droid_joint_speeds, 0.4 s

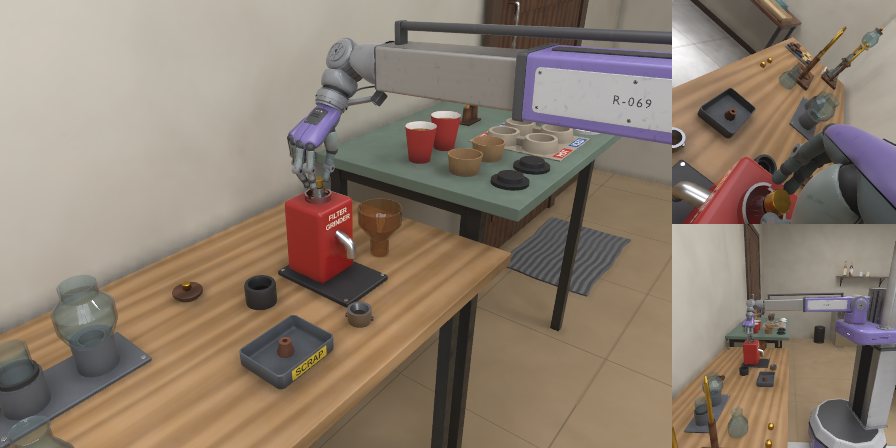R joints 17 88 252 37 -90 -96, 762 -102 212, 1 -1 -100, 21 98 0, 27, tips 15 27 122, 23 69 122, 6 68 123, -9 31 78, -19 32 70. Torso joints 705. Base. Camera 241 734 620, 45 -77 -46, -87 -49 -3

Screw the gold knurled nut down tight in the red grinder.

[-0.13, 0.01, 0.141, -0.36, -0.79, -1.24, 0.84, 0.000, 0.012, 0.000, 0.000, -0.019, 0.000, 0.000, -0.014, 0.000, 0.000, 0.000, 0.000, 0.000, 0.000, 0.000, 0.000, 0.000, 0.000, 0.000]
